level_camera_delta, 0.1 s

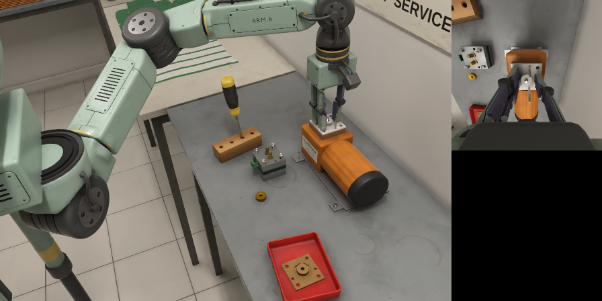R 166 538 723, 0 100 0, 94 0 33, 30. Base. Camera 665, -7 64 76, 99 11 0

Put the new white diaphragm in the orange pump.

R500497500500500500500 B500500500
